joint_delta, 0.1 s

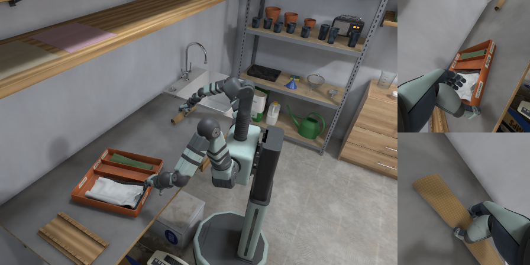R joints 140 55 6 89 20 -3 -47, 541 -480 866, 1 1 -100, 98 -19 1, 16, tips 13 27 103, 17 56 105, 3 55 105, -11 53 102. L joints 168 3 -59 133 -57 -20 -57, 366 326 1018, 9 -5 -99, -88 47 -10, 60, tips 12 -3 104, 18 -75 105, 3 -76 105, -11 -76 102. Torso joints 665. Base. Camera -67 1081 2039, 23 -75 -62, -95 -32 3

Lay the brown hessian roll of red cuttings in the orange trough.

R498500501499499500500497t500502500i500499500r500499500 L500500501500500500501501t500500500i500500500m500500500r500500500 B500500500
